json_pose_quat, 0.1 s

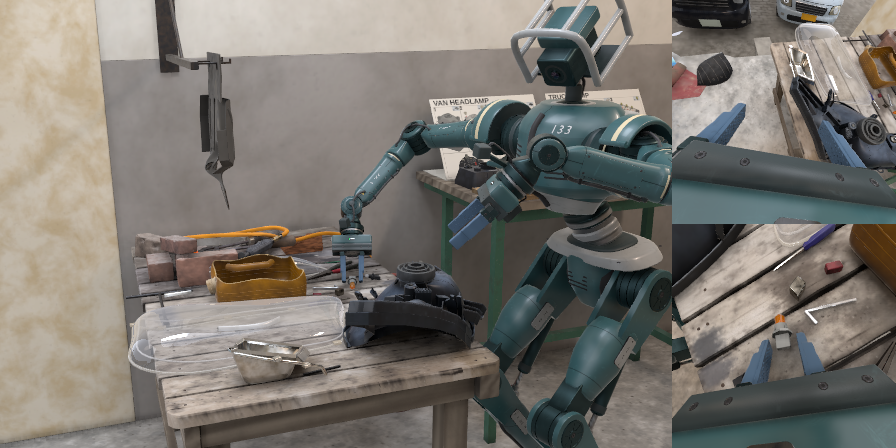R 405 -405 17, 30 53 -79, 87 -49 0, 36. L 561 260 331, 59 -40 -70, -58 -82 -2, 102. Base. Camera 1352 1289 694, -45 -85 -26, -88 47 -2
{"right": {"position": [0.405, -0.405, 0.017], "rotation": [0.164, -0.819, -0.476, -0.277], "gripper": 0.036}, "left": {"position": [0.561, 0.260, 0.331], "rotation": [0.110, 0.877, -0.283, 0.373], "gripper": 0.102}, "base": [0.000, 0.000, 0.000]}

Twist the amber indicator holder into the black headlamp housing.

{"right": {"gripper": 0.000}}
